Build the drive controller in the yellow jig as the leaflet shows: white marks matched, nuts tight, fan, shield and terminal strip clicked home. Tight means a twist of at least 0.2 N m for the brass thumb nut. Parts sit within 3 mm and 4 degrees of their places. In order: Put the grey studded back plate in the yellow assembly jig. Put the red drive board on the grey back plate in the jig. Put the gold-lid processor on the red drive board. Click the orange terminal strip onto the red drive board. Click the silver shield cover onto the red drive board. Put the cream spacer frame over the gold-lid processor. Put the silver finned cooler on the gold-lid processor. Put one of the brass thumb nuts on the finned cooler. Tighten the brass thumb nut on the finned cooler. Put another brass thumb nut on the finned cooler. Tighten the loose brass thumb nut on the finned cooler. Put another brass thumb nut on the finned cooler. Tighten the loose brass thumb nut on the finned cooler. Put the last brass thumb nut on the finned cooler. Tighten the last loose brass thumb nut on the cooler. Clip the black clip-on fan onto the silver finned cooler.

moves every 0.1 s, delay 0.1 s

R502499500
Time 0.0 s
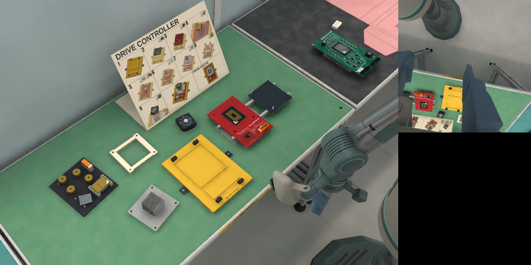C553 R579752382501600500423501436090e646623398

R502501500
R501506500e499508500
R501513500e500516500
R502520500e499522500
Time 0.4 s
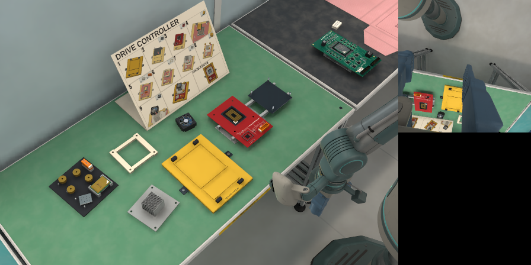C553 R579756382501600500423501436090e645626398

R502525500e496523499
R501525500e496523499
R501522500e498522499
R501519500e500521500
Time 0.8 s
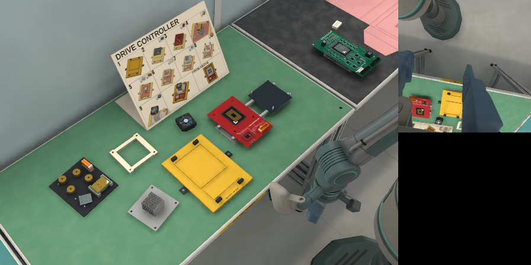C553 R579767383501600500423501436090e644636398

R502518500e500521500
R502519499e500521500
R501520499e499522499
R501520500e499522500
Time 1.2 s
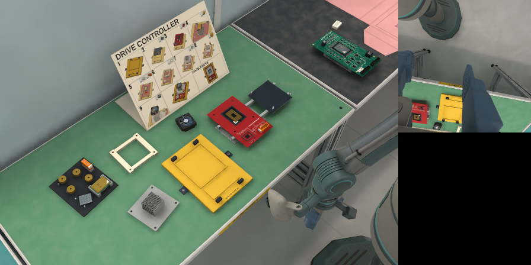C553 R579775382501600500423501436090e645645398

R501518500e500521500
R502514500e503519501
R502508500e503513501
hold
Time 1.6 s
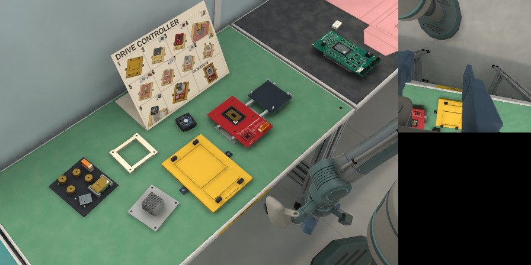C553 R579782382501600500423501436090e646653398

hold
hold
hold
R501499500
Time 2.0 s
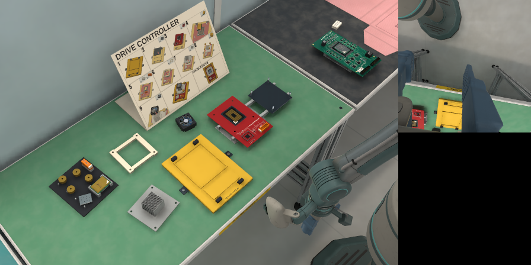C553 R579782382501600500423501436090e646653398

B500502500
B502507500
B504514500
B505522500
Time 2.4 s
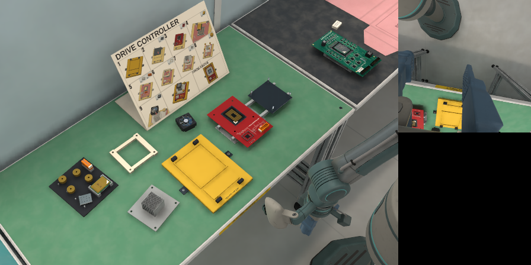C553 R576782381501600500423501436090e643653397

B507529499
B509536499
B510543500
B511549500
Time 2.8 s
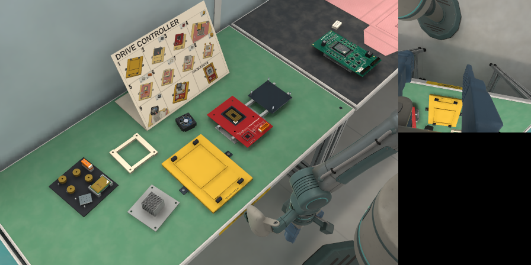C553 R562782375501600500423501436090e629653390

B512554499
B514559499
B515563499
B516566499
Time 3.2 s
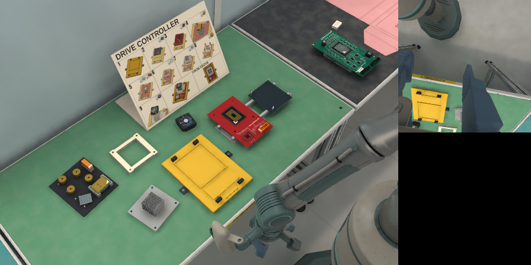C553 R539782363501600500423501437090e606653379

B516568499
B516569499
B516570499
B517570499
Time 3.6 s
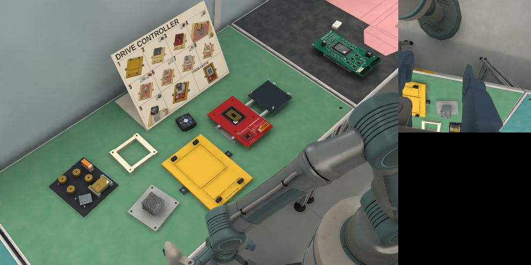C553 R512782350501600500422501437090e579653365

B517569500
B516567500
B515564499
B514560499
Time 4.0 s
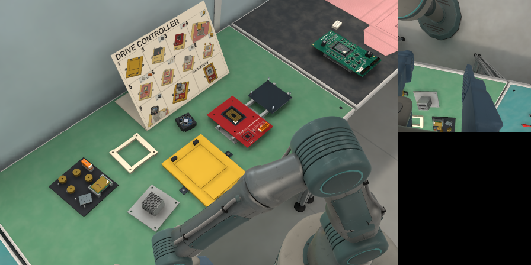C553 R485782337501600500422501437090e552653352

B513556499
B512551499
B511546499
B509540500
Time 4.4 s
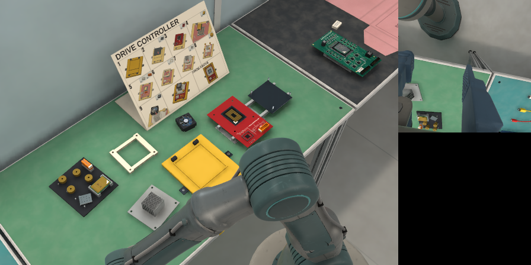C553 R464782327501600500422501437090e532652342

B507533500
B506525500
B505517500
B503510500
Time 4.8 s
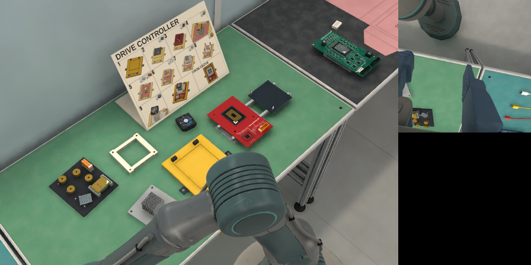C553 R453782322501600500422501437090e521652337

hold
hold
hold
hold
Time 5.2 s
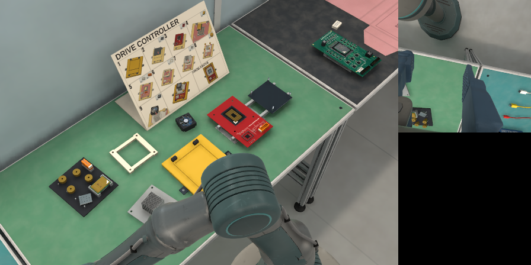C553 R453782322501600500422501437090e520652337

R505500508500501500460
R511500519500502500460
R517501533500503500460
R521502543500504500460
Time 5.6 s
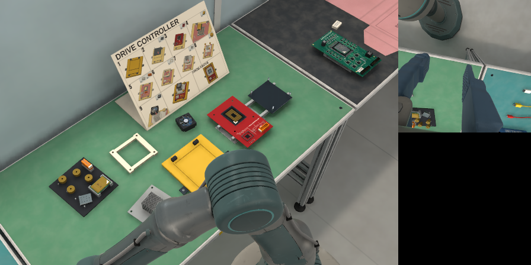C553 R456783330501600500421501439048e523651340

R524502549500505500472
R526502550501505500500
R526503550501505500500
R525503550501505500500
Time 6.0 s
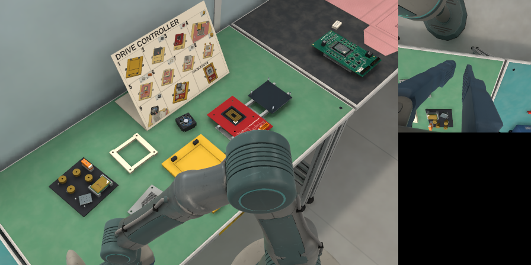C553 R467784350501600499416500445020e529649347

R525502551502505500500
R526502551502506500500
R526503551502505500500
R525503552501505500500
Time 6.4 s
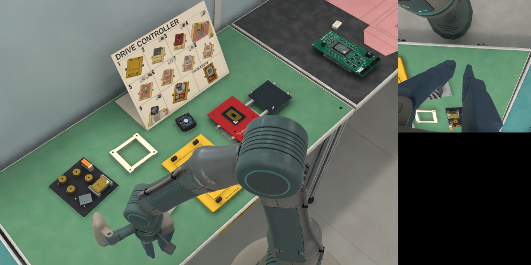C553 R477786372500600499412499452020e534648353

R526502551501505499500
R526502551502505499500
R526503551502505499500
R526503551502505499500
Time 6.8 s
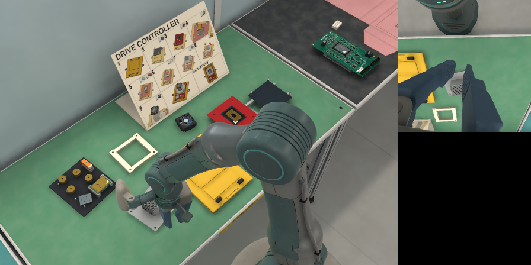C553 R487787394500600499409499459020e536648361

R525503551502505499500
R525502551502505500500
R525502551502505500500
R526503551501505499500
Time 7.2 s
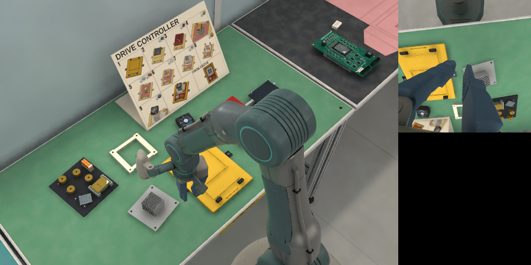C553 R498789415499600499406499466020e537650370

R526503551501505499500
R525503551501505499500
R525502550502505499500
R525502550502505499500
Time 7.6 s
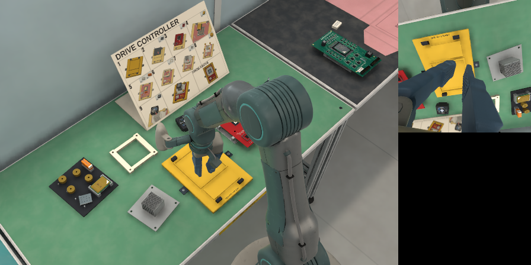C553 R508790437500600499404499473020e538654383

R525502550501506499500
R525503550501505499500
R525503550501505499500
R525502550501505500500
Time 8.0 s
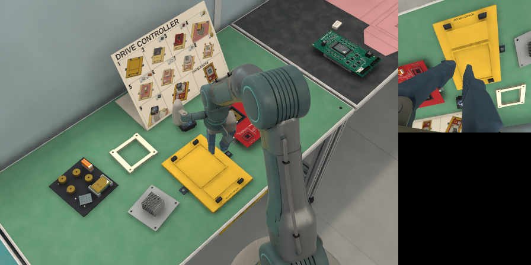C553 R519792458500600499402500481020e540660396

R525502550501505500500
R524503550502505499500
R524503550502505499500
R524502549501505499500
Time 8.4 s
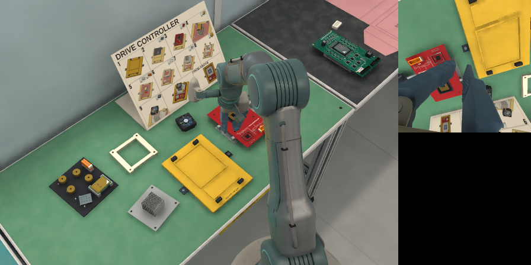C553 R529794480500600499401500489020e544668409

R524502549501505500500
R524502549501505500500
R524502549501505500500
R524503549501505499500
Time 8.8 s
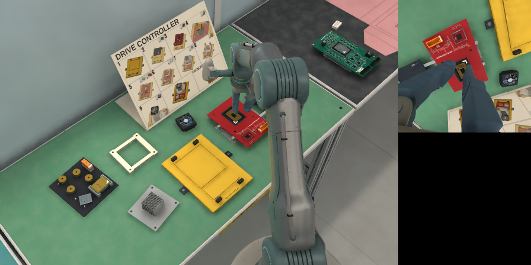C553 R539795502499600499400499496020e549680422

R523503548501505499500
R523502547501505500500
R520501541502505500500
R517501534502504500500
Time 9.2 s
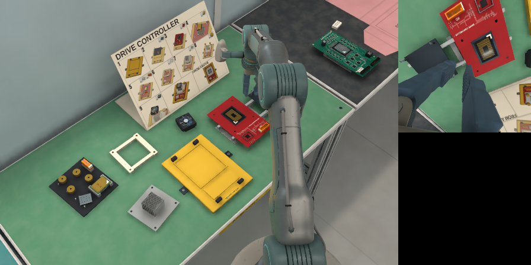C553 R549797522500600499400500504020e554697434

R511500523
R507500514501501500500
R503499506
hold
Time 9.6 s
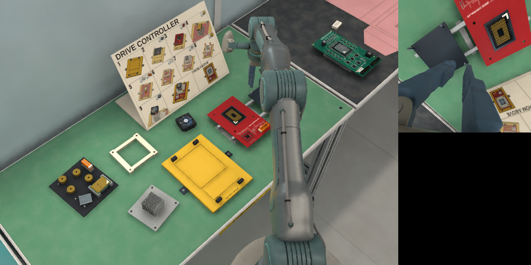C553 R553797530499600500400499506020e555706439

hold
hold
hold
hold
R499497497
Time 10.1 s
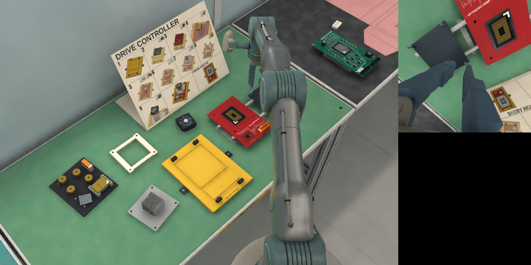C553 R553797530500600500400500506020e555705439

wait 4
R500498498
hold
hold
hold
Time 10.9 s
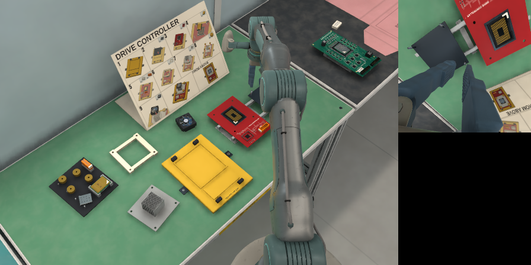C553 R553797530500600500400500506020e555705438

R498505497
R495512496500501499500
R495518497
R497520498499500500500
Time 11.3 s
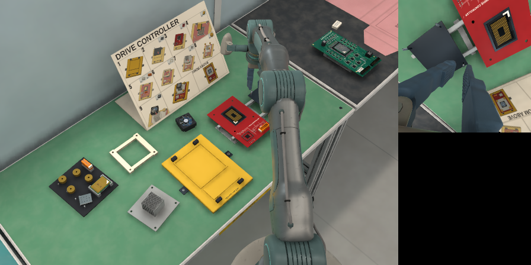C553 R551802529500600500400500507020e554706439

R500520498
R500518498
R501512498501500500500
R502506498
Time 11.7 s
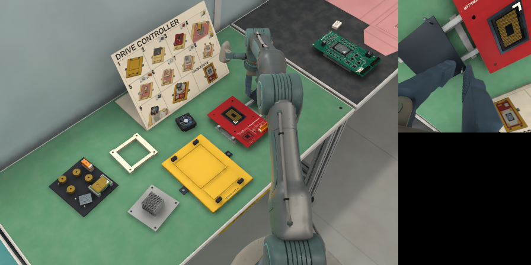C553 R551810529500600499400500507020e554710441

hold
R501499498
R500498499500500500480
R500498499
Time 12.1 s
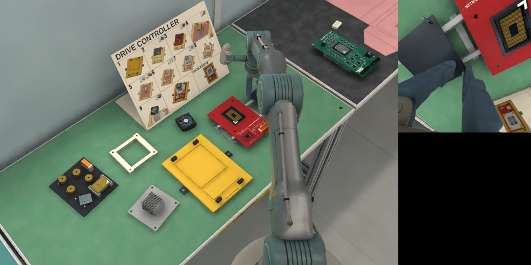C553 R552811529500600499400500507020e554711441

hold
hold
hold
hold
R500489498
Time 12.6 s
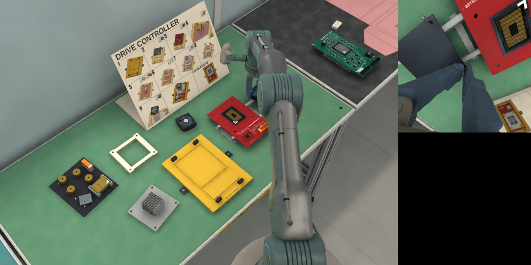C553 R552811529500600499400500507004e555711441

R500478498
R500466498
R499461497
R494463492
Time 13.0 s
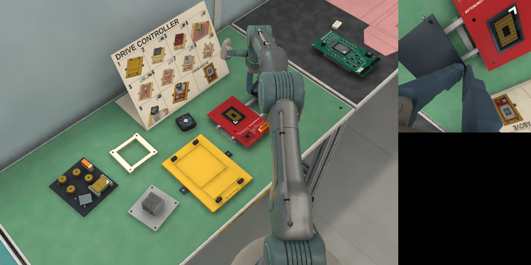C553 R552801529500600499400500507004e555705438

R487471484
R477486472
R468499463
R463505458
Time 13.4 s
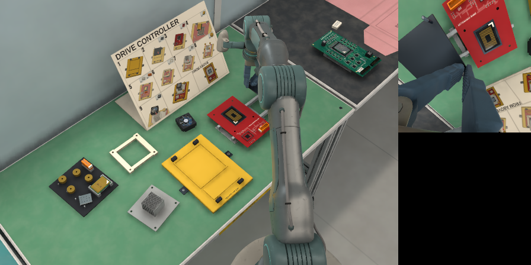C553 R544793521500600500400500507004e550691431

R463506457
R464506457
R465506458
R464506458
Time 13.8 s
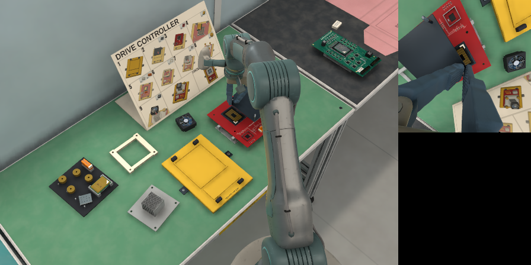C553 R529796503500600500400500507004e542681421

R464506458
R464506458
R464506457
R464506457
